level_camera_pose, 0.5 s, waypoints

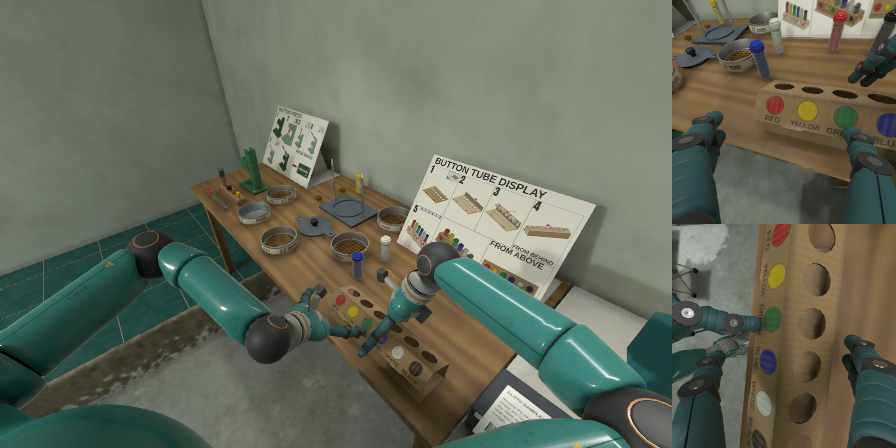R 71 579 423, -34 93 12, 67 15 73, 126, tips 0 -75 146, 12 74 147, -12 74 146. L -41 564 465, 39 60 70, 79 16 -59, 126, tips 0 75 145, 12 -74 147, -12 -74 147. Base. Camera 646, -4 57 82, 100 6 0
R518645356466593512567515573126t500500500i500500500m500500500 L490641366539560570579516441126t500500500i500500500m500500500 B500500500

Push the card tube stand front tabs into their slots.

R514655354479597508560507579126m500499501 L490647366539560570579516441126
